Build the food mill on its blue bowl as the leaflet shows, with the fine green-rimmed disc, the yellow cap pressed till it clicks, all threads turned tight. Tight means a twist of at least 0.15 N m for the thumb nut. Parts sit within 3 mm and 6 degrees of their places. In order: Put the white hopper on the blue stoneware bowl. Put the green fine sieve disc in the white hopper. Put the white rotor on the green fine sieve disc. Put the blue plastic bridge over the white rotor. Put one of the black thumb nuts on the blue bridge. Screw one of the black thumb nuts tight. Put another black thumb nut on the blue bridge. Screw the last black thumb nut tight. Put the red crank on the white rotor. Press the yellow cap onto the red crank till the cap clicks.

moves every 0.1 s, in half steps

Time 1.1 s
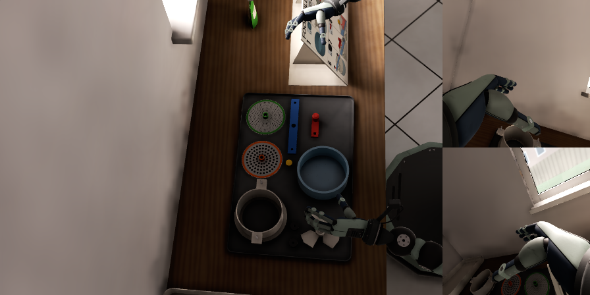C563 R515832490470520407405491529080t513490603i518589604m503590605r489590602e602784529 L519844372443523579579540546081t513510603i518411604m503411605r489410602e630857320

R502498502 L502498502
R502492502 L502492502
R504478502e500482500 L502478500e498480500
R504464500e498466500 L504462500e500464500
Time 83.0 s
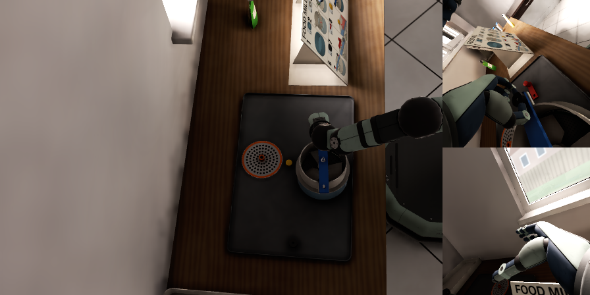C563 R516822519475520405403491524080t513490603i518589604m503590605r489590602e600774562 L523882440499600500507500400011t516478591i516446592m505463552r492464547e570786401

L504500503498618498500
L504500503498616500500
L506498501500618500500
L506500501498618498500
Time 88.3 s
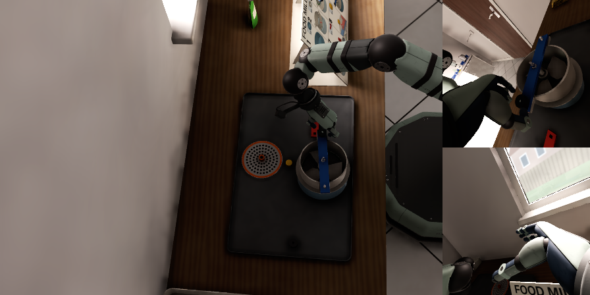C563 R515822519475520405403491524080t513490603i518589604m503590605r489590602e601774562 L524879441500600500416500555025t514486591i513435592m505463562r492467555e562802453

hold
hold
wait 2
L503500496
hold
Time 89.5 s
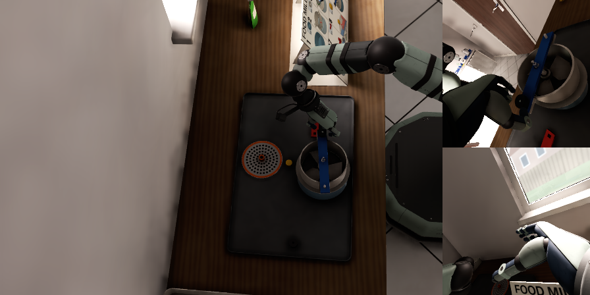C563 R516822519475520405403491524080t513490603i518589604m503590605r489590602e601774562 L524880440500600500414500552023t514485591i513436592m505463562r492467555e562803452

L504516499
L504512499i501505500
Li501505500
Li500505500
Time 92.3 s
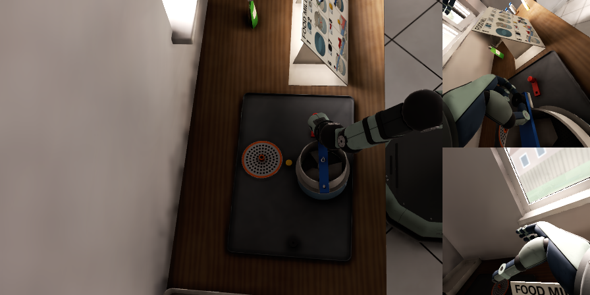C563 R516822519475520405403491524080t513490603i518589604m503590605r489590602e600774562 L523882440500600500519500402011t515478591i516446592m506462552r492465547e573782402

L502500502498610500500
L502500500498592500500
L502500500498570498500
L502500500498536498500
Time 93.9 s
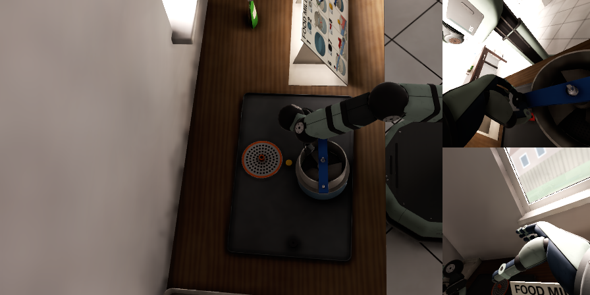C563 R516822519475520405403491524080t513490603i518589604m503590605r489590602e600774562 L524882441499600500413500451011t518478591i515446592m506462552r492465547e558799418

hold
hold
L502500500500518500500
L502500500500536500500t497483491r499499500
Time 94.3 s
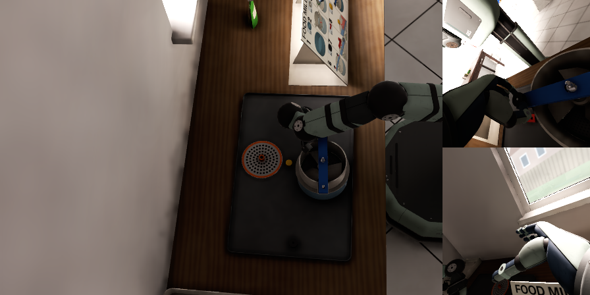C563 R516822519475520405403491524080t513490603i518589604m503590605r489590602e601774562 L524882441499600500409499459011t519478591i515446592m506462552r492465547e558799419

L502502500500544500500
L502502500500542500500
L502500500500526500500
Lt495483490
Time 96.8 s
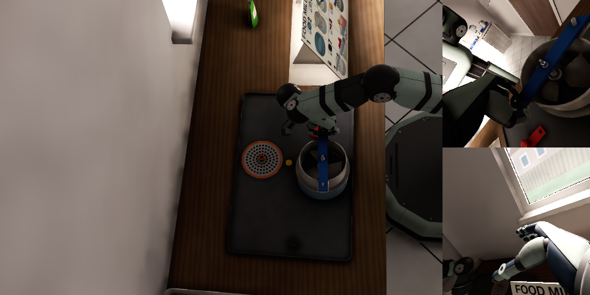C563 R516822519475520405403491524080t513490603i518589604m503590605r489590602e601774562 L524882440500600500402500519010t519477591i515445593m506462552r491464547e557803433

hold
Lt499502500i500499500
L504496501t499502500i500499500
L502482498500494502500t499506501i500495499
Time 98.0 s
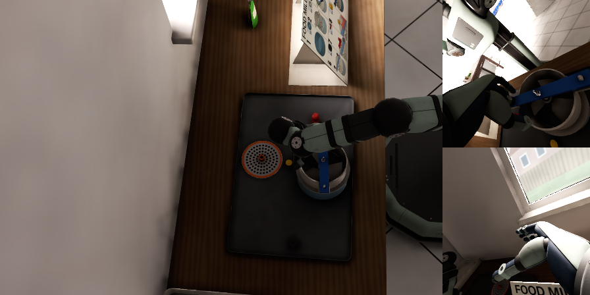C563 R516822519475520405403491524080t513490603i518589604m503590605r489590602e601774562 L518872423501600499412500452022t514485591i513436591m506463562r492466555e560801406

L478498428500432502500
L478498428500430502500
L476500428500430500500
L475498430500432500500
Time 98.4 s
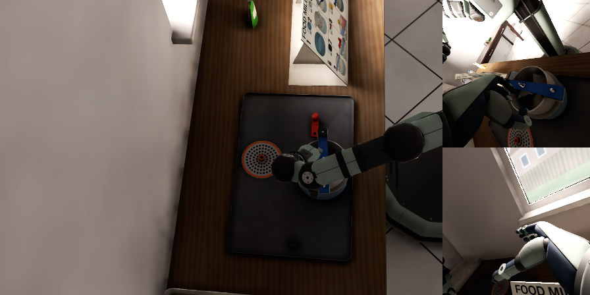C563 R516822519475520405403491524080t513490603i518589604m503590605r489590602e601774562 L512873407500600500447500415022t514485591i513437591m506463562r492466555e564803392

L477498430500432500500
L477498430500432502500
L477498430498432502500
L477496432498434502500
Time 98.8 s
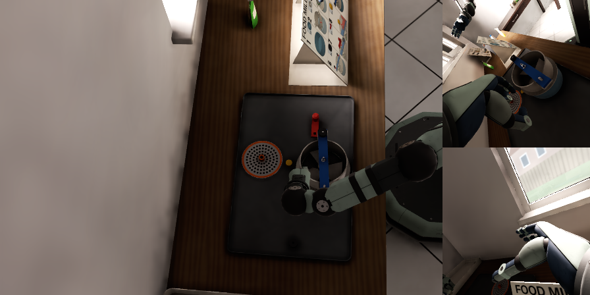C563 R516822519475520405403491524080t513490603i518589604m503590605r489590602e601774562 L507873392501600500495500400022t514485591i513437591m506463562r492466555e570805382

L475496430500432502500
L477498430500432502500
L477502430500432500500
L478512436498432500500
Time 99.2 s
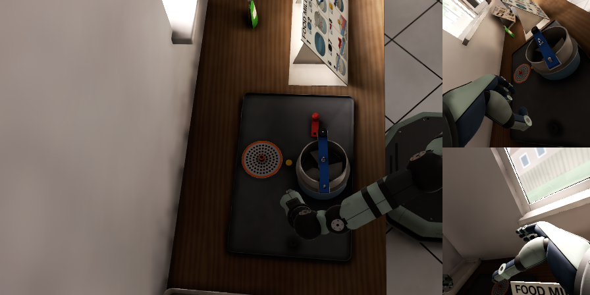C563 R516822519475520405403491524080t513490603i518589604m503590605r489590602e600774562 L501873376501600501545500410022t514485591i513437591m506463562r492466555e575805376

L482528443498434502500
L487558460500440502500
L495588477500448502500e504532482
L499602492498458502500
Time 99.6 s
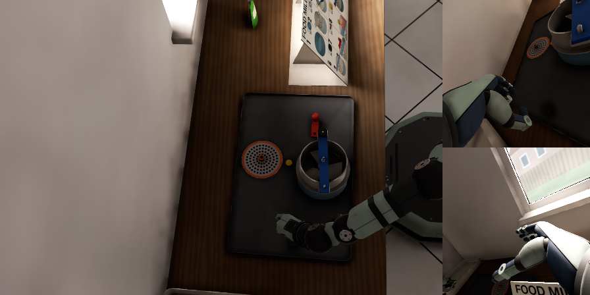C563 R516822519475520405403491524080t513490603i518589604m503590605r489590602e600774562 L498885367501600501579500439022t514485591i513437591m506463562r492466555e578809372

L502602500498466502500
L503592505500472500500
L501576504500476500500
L501552504500484502500
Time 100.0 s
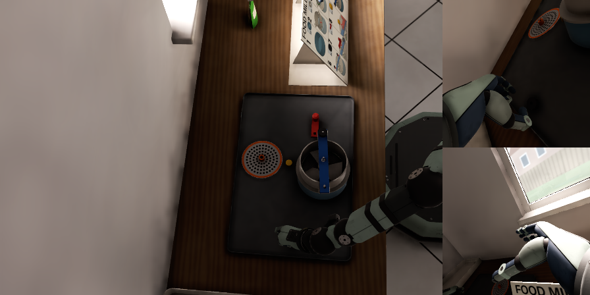C563 R515822519475520405403491524080t513490603i518589604m503590605r489590602e601774562 L498904367501600500590499456022t514485591i513437591m506463562r492466555e576817371

L504536503500490502500
L504518503500494502500
hold
hold
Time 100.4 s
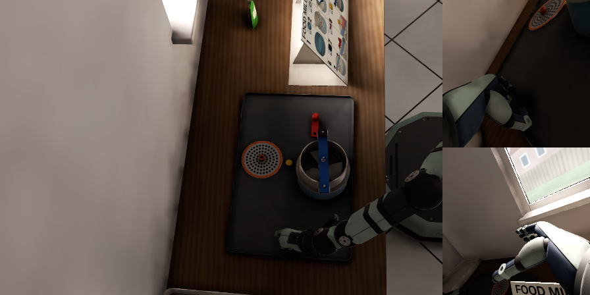C563 R516822519475520405403491524080t513490603i518589604m503590605r489590602e601774562 L498911367500600500593500463022t514485591i513437591m506463562r492466555e575820371

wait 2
L502496502
L501494504
L501494506
hold
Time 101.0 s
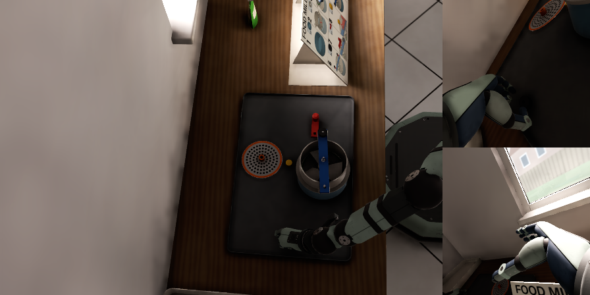C563 R516822519475520405403491524080t513490603i518589604m503590605r489590602e601774562 L498910367500600500593500463022t514485591i513437591m506463562r492466555e575820371

hold
hold
L504504501
L504510501
L504516503
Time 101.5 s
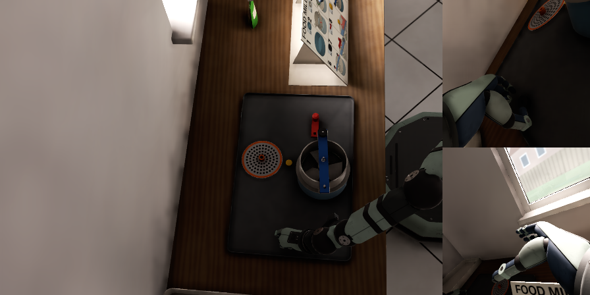C563 R516822519475520405403491524080t513490603i518589604m503590605r489590602e601774562 L498911367500600500593500463022t514485591i513437591m506463562r492466555e575821371

L504518503
L504516503
L504510503
L502504502
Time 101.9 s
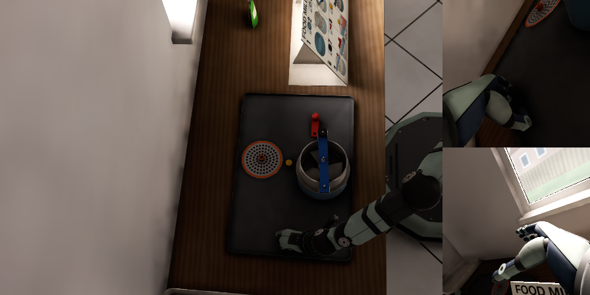C563 R516822519475520405403491524080t513490603i518589604m503590605r489590602e601774562 L498915367500600500593500463022t514485591i513437591m506463562r492466555e574823372

hold
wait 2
Lt500496500i500503500
Lt501495500i501505500
hold
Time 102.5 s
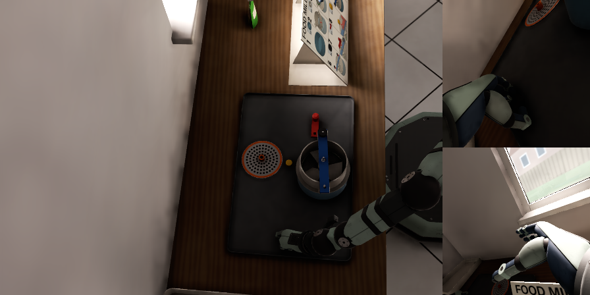C563 R516822519475520405403491524080t513490603i518589604m503590605r489590602e601774562 L498915367500600500593500463018t514482591i514439591m506463562r492466555e574824372

Li500505500
Lt500498500i500505500
hold
Lt500498500i501505500
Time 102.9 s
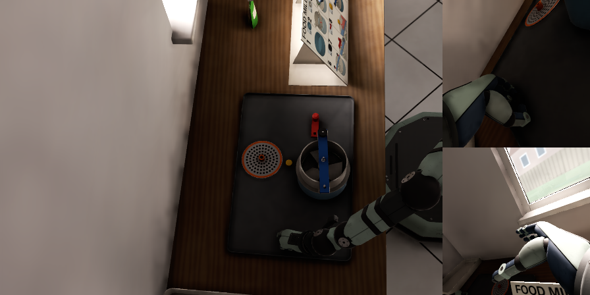C563 R516822519475520405403491524080t513490603i518589604m503590605r489590602e601774562 L498915367500600500593500463013t514479591i514444592m506463562r492466555e574824372

Lt500500499i501502499
Lt500495498i501505498m500500498r500500498
Lt500491496i501509495m500500497
L502488500500496500500t501489496r500500497
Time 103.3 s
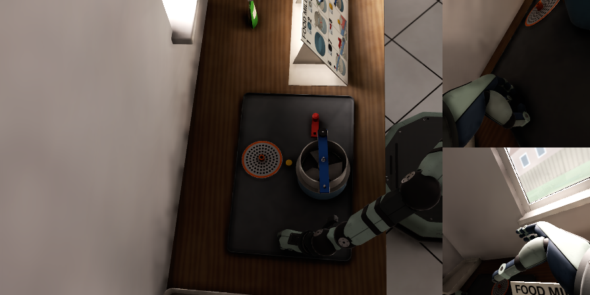C563 R516822519475520405403491524080t513490603i518589604m503590605r489590602e601774562 L498915367500600500593500463012t514479590i515445591m506463561r492466554e574824372

L504472501500486500500t501488496i502512495m500500497
L504452501500472500500t501491497i502510496m500500497r500500498
L504434501500458500500t500495498i501507497r500500498
L504416503500442500500t500496498i501506497m500500497r500500498e529436492
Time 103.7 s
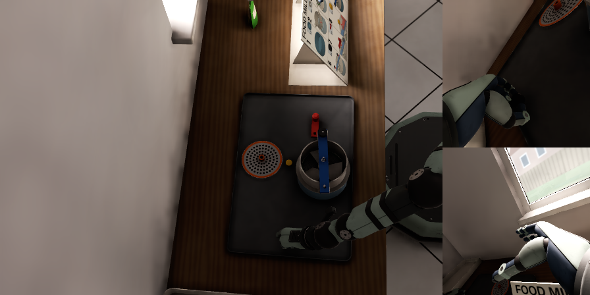C563 R516822519475520405403491524080t513490603i518589604m503590605r489590602e601774562 L498907367500600501598500482011t515478591i515445592m506463557r492466551e577815370

L507406505498426500500t500495498i501507497r500500498
L511404512498414500500t500494498i501508497m500500498r500500498
L514410516498406500500t500493498i502509496m500500498r500499498
L515422520498400500500t500492497i502510495r500499498
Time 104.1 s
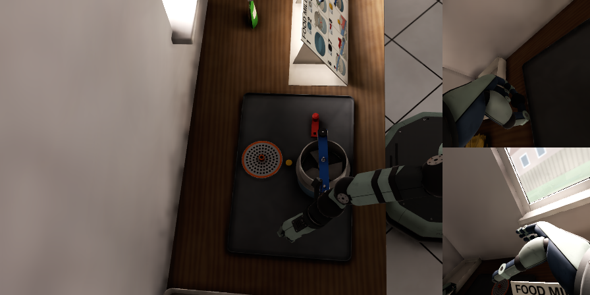C563 R516822519475520405403491524080t513490603i518589604m503590605r489590602e601774562 L500888369500600501591499541011t515478591i514445592m506463555r492466549e581800373

L517436523498400500500t500490496i502511494m500499498
L517448527498398500500t501489496i502512494r500499499
L520460529500400500500r500499499
L522470531500400500500e434504614
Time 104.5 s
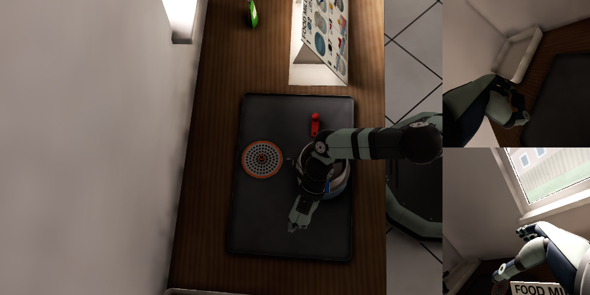C563 R515822519475520405403491524080t513490603i518589604m503590605r489590602e600774562 L503876374500600501540499592011t515478591i514445592m506462553r492464547e570794391

L526480532500398500500e433512632
L526484534498398500500e443528637
L528488534498402500500e448552628
L526494534500406500500e454580613
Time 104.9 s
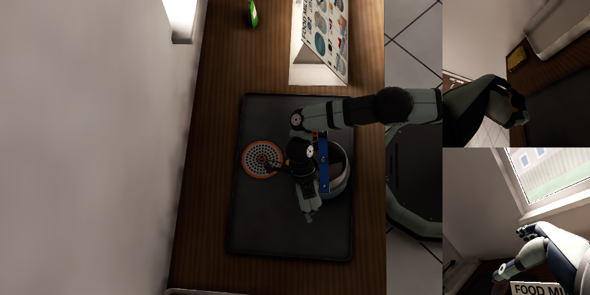C563 R516822519475520405403491524080t513490603i518589604m503590605r489590602e601774562 L509872380500600500467500594011t515478591i515446592m506462553r492464547e559798417

L522498531500418500500e463590592
L522500531502422502500e475576565
L526500534502416502500e485564534
L530502532502408500500e489546507
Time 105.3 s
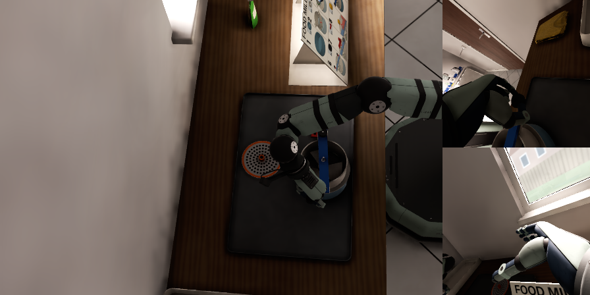C563 R515822519475520405403491524080t513490603i518589604m503590605r489590602e601774562 L512872387499600500418499557011t515478591i515446592m506462553r492464547e553813431

L532504533502402500500e494516483
L534504531502400500500e502490460
L532506531502400500500e505474452
L530508528500404500500e508470441
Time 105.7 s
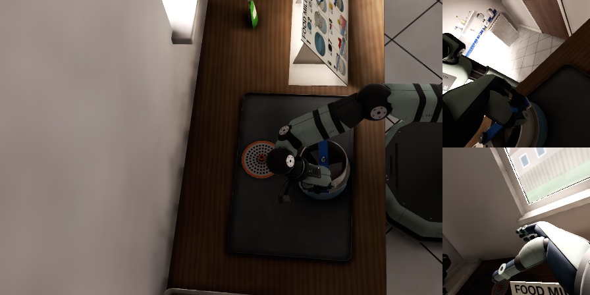C563 R516822519475520405403491524080t513490603i518589604m503590605r489590602e601774562 L518873394499600499401499489011t515478591i515446592m506462553r492464547e553812425

L525510526500414500500e511474437
L519512521502428500500e510486439
L514516516502446500500e509496447
L511518510500464500500e506504458
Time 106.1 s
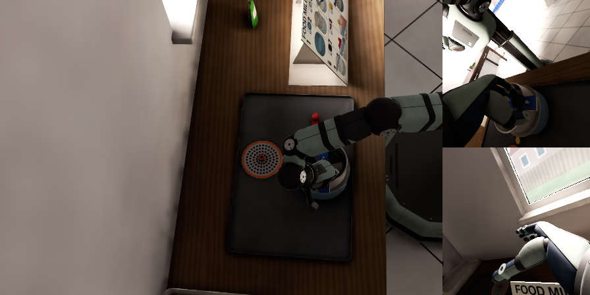C563 R516822519475520405403491524080t513490603i518589604m503590605r489590602e601774562 L521876399500600500420500439011t515478591i515446592m506462553r492464547e556807412

L508514503500482500500e503506476
hold
hold
L504498503500500500500
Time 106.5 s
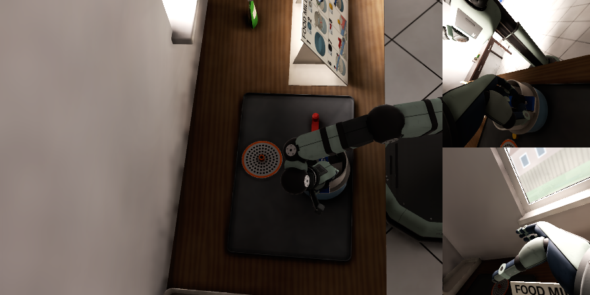C563 R516822519475520405403491524080t513490603i518589604m503590605r489590602e601774562 L522878399501600500426500433011t515478591i515446592m506462553r492464547e557807408

hold
hold
L504502501
L504506501e501502494
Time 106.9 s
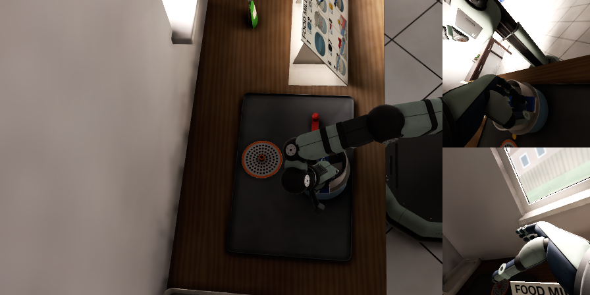C563 R516822519475520405403491524080t513490603i518589604m503590605r489590602e601774562 L522878399501600500426500433011t515478591i515446592m506462553r492464547e557808408

L504508501e501502490
L502508500500500502500
L504510501
L504510501
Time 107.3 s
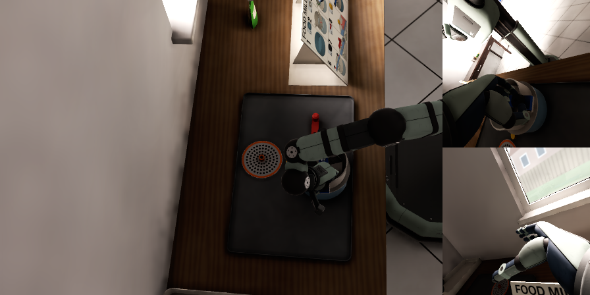C563 R516822519475520405403491524080t513490603i518589604m503590605r489590602e600774562 L522881399500600500426500433011t515478591i515446592m506462553r492464547e557808406

L504510501
L502506500
hold
Lt499493497i502509496
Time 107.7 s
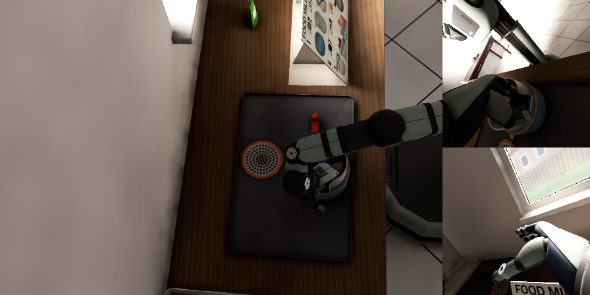C563 R516822519475520405403491524080t513490603i518589604m503590605r489590602e600774562 L522882399500600500426500433011t515478591i515446592m506462553r492464547e557809406

Lt499494497i502508496
Lt498496498i501506497
L504500501
L504500501500502500500
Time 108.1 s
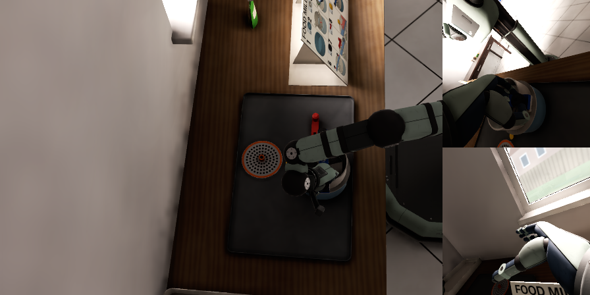C563 R516822519475520405403491524080t513490603i518589604m503590605r489590602e600774562 L522882399500600500426500433012t515478591i515445592m506462553r492464547e557809406

L504500503500516500500t499494498i501507497
L504500503500534500500t499493497i501508496
L504498503500558500500t499494498i501508497
L504498501500580500500t500493497i502509496
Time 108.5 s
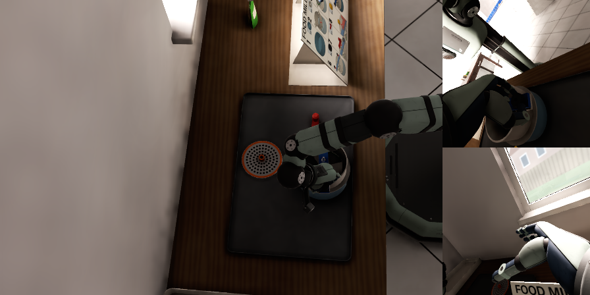C563 R516822519475520405403491524080t513490603i518589604m503590605r489590602e600774562 L522882399500600500409500460012t515478591i515445592m506462553r492464547e556807412

L504498501500596500500t500491496i502510495
L506498501500610500500t500490496i502511495
L506498499500616500500t500491496i502510495
L504498499500614500500t499490496i502511495
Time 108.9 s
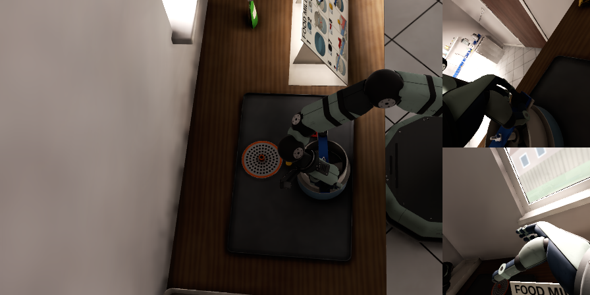C563 R515822519475520405403491524080t513490603i518589604m503590605r489590602e600774562 L523882399500600500408500539011t515478591i515445592m506462553r492464547e558800427

L504498499500614500500t499489495i502512494
L502498498500614502500t500488495i502513493
L502498498500616502500
L502498498500616500500e544452544
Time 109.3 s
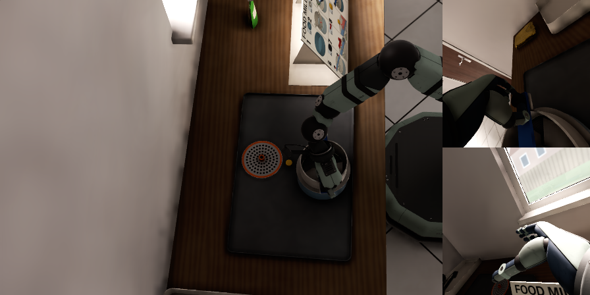C563 R516822519475520405403491524080t513490603i518589604m503590605r489590602e600774562 L523882399500600500469500595011t515478591i515445592m506462553r492464547e566788439

L502498498500614500500
L500498498500614500500
L500498498500614502500
L500498498500616502500
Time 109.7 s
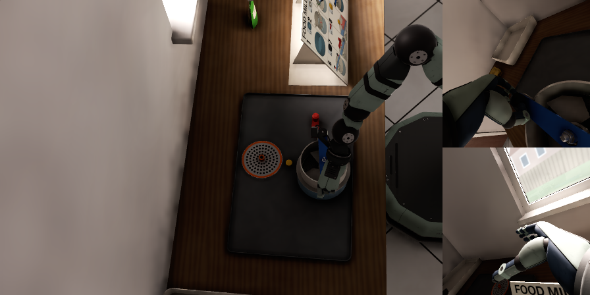C563 R516822519475520405403491524080t513490603i518589604m503590605r489590602e600774562 L523882399500600500551500586011t515478591i514445592m506462553r492464547e574779442

L500496498502610500500
L500496498502604500500
L500498498500600502500
L498498500500598502500
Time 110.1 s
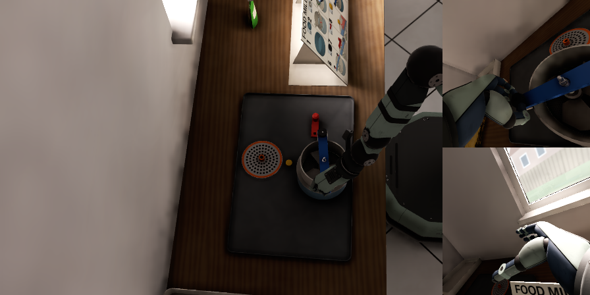C563 R516822519475520405403491524080t513490603i518589604m503590605r489590602e600774562 L523882398501600500596499527011t515478591i514445592m506462553r492464547e577773424

L498498500502600500500
L498496500502608500500
L498498502500614500500
L500498502500618500500
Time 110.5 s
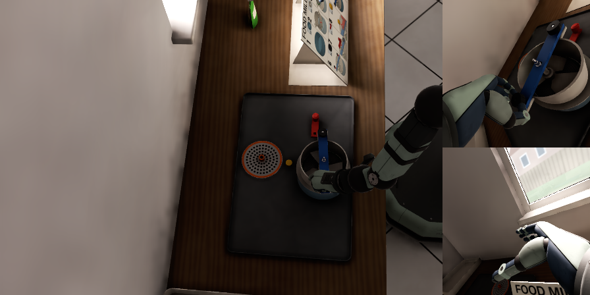C563 R516822519475520405403491524080t513490603i518589604m503590605r489590602e600774562 L522882399501600500587499450011t515478591i515445592m506462553r492464547e578777401

L499498504502618500500
L501498504502618500500
L503498505500616500500
L503500505500616500500
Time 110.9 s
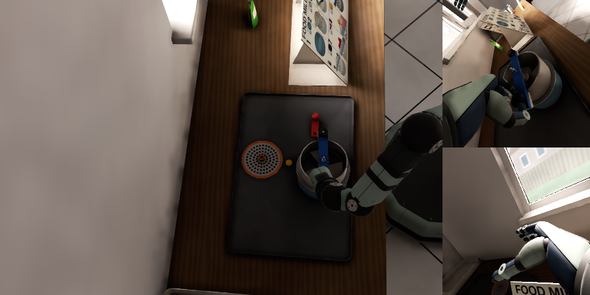C563 R515822519475520405403491524080t513490603i518589604m503590605r489590602e600774562 L522882399500600500517500402011t515478591i515446592m506462553r492464547e572789393

L505500507500616498500
L507500507500614498500
L505500507500614500500
L505500507500616500500
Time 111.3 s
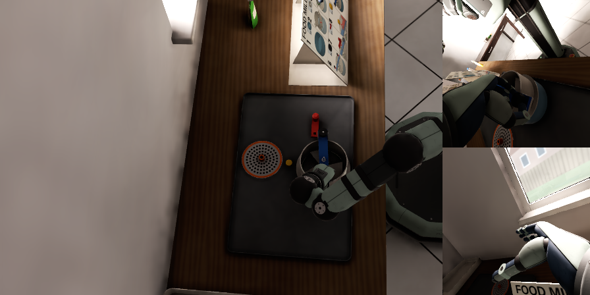C563 R515822518475520405403491524080t513490603i518589604m503590605r489590602e600774562 L522882399499600500437500422011t516478591i515446591m506462553r492464547e564807390

L505500507500616500500
L505500507500614498500t498488494e468516558
L507500507500608498500e469488580
L507500505498588500500e474482585
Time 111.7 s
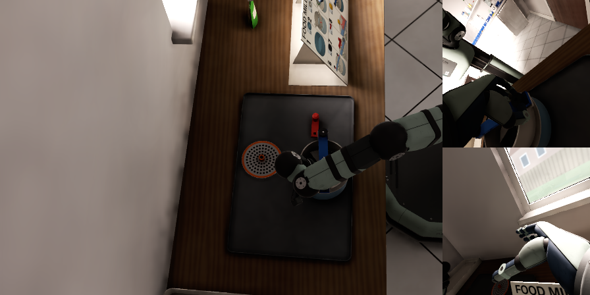C563 R516822519475520405403491524080t513490603i518589604m503590605r489590602e600774562 L522882399500600500400500492011t516478591i515446591m506462553r492464547e558812400

L505500505498576500500e481486582
L505500505500568500500e482496586
L507500505500554498500
L507500505500544498500
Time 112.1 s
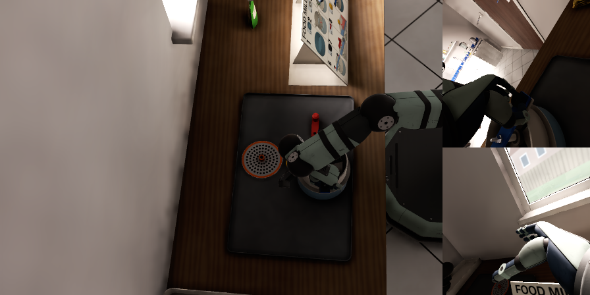C563 R515822519475520405403491524080t513490603i518589604m503590605r489590602e601774562 L523882399501600500407501538011t515478591i515446591m506462553r492464547e554810417

L505500505500540500500
L505498505499530504500
L503498505499514504500
L503500505
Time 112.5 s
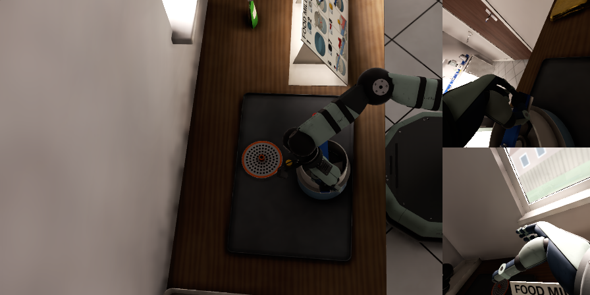C563 R516822519475520405403491524080t513490603i518589604m503590605r489590602e601774562 L523882399501600500416501554011t515478591i515446591m506462553r492464547e555811435

hold
hold
L504498501500500500500
hold
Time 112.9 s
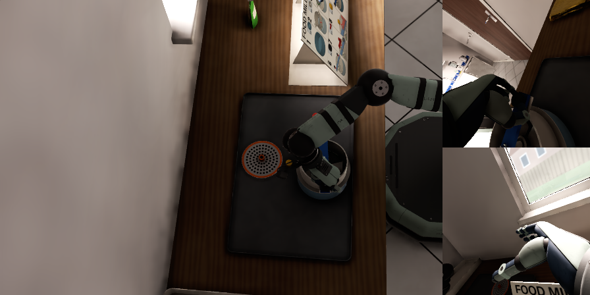C563 R516822519475520405403491524080t513490603i518589604m503590605r489590602e601774562 L523882399502600500416501555011t515478591i515445592m506462553r492464547e555811435

hold
hold
L504498501500500500500
hold
hold
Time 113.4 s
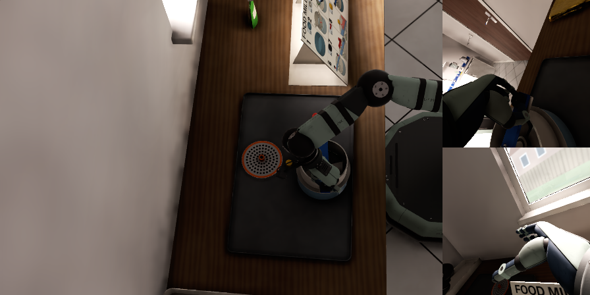C563 R516822519475520405403491524080t513490603i518589604m503590605r489590602e601774562 L523882399502600500417502555011t515478591i515445592m506462553r492464547e554811434

hold
L506500503499496504500t499491496i502510495
L503500505499494506500t500497499i501503499
L503496505499494504500t500501500i500499500
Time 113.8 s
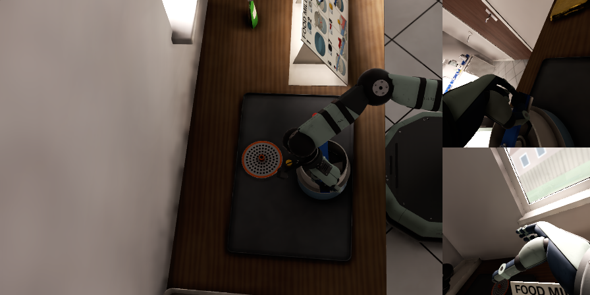C563 R516822519475520405403491524080t513490603i518589604m503590605r489590602e601774562 L523882399500600500415500553011t515478591i515445592m506462553r492464547e555810435

L505494505500490502500e501482476
L506494503500472500500t499502500i499499500
L504490501500452500500
L501488496500434502500t499504500i499497500
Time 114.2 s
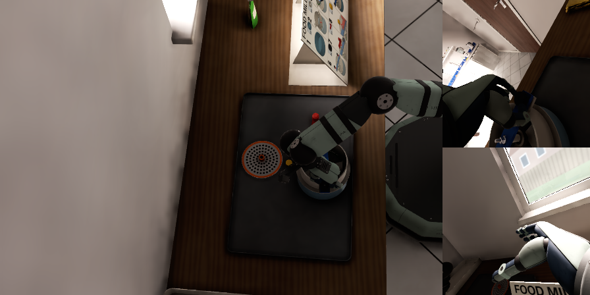C563 R516822519475519405403491524080t513490603i518589604m503590605r489590602e601774562 L523881400500600500406500535014t515479591i514443592m506462553r492464547e555806423

L502490498500418502500t499507500i499493500m500501503r500501503
L502494502500402500500t499507500i499492500m500501506r500501504
L502496502500392500500t499504500m500502506r500501504
L502498502500390502500m500501506r500501505
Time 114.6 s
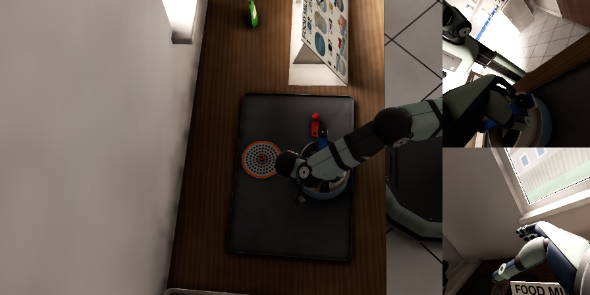C563 R516822519475520405403491524080t513490603i518589604m503590605r489590602e601774562 L522879399500600499406500467024t513486591i513436592m506463558r492465550e560803401

L500498500500386502500m500500504r500501504
L500498500500384502500r500501504
L500498498500386502500m500499502
L502496498500388502500
